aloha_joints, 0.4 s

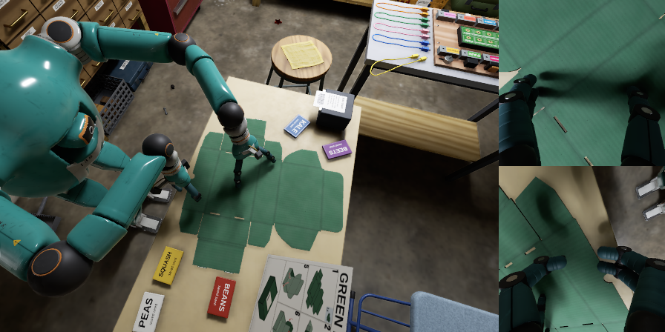R joints 113 47 -84 108 -98 88 114, 484 -71 25, 15 -14 -98, -87 45 -20, 40, tips 0 -29 129, 12 28 130, -12 28 131. L joints 100 42 -66 74 -107 65 -76, 682 51 19, 36 -25 -90, -63 -77 -4, 126, tips 0 77 145, 12 -74 147, -12 -75 147. Torso joints 386. Base. Camera 723 -276 769, -8 41 -91, 98 19 0
[1.737, 0.741, -1.154, 1.286, -1.869, 1.131, -1.327, 1.00, 0.000, 0.077, 0.145, 0.012, -0.074, 0.147, -0.012, -0.075, 0.147, 1.968, 0.819, -1.460, 1.877, -1.718, 1.529, 1.985, 0.32, 0.000, -0.029, 0.129, 0.012, 0.028, 0.130, -0.012, 0.028, 0.131, 0.386, 0.000, 0.000, 0.000]

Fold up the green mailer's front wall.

[1.728, 0.726, -1.174, 1.278, -1.895, 1.122, -1.316, 1.00, 0.000, 0.074, 0.146, 0.012, -0.074, 0.147, -0.012, -0.074, 0.147, 1.940, 0.762, -1.474, 1.853, -1.753, 1.514, 2.045, 0.32, 0.000, -0.029, 0.129, 0.012, 0.028, 0.131, -0.012, 0.029, 0.131, 0.385, 0.000, 0.000, -0.001]
